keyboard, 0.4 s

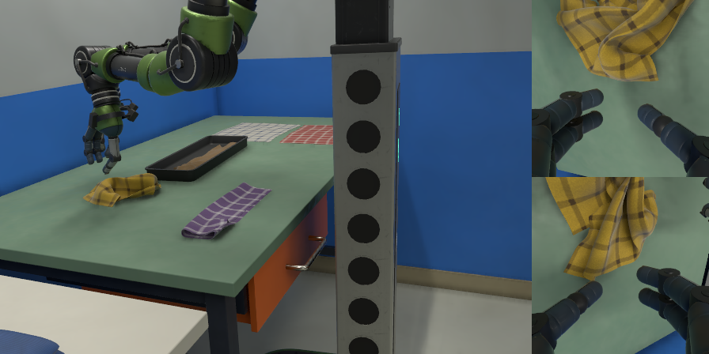R -452 296 1350, -10 84 -53, -17 -54 -82, 32, tips 0 -25 146, 12 24 147, -12 24 147. L -409 293 1188, -32 93 21, 68 37 -63, 32, tips 0 25 146, 12 -24 147, -12 -24 147. Base. Camera 1204, -1 28 96, 100 5 0

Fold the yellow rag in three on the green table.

R> a1 f4 x1 L> f4
